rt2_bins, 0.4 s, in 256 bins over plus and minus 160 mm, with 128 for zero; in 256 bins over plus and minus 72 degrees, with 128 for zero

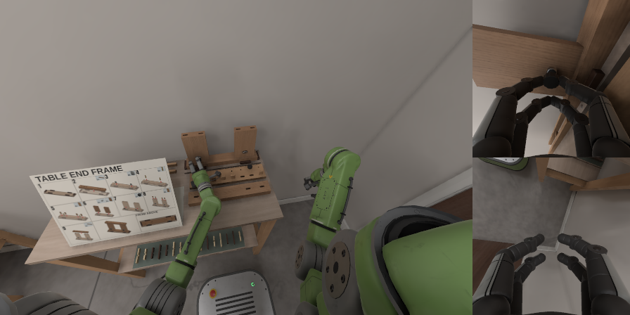R 401 -421 914, 14 -10 -99, 96 25 11, 20, tips 19 -18 147, 18 18 146, -18 18 147, -18 -18 147. L 634 100 938, 97 25 -2, 1 -12 -99, 18, tips 20 16 145, 18 -17 146, -18 -5 145, -18 4 145. Base. Camera 109 -14 1543, 65 -11 -75, -17 -98 0

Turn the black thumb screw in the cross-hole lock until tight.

0 128 128 128 128 128 128 215 128 128 128 128 128 128 128 128 128 128 128 128 128 128 130 146 128 128 249 128 128 128 128 128 128 128 128 128 128 128 128 128 128 128
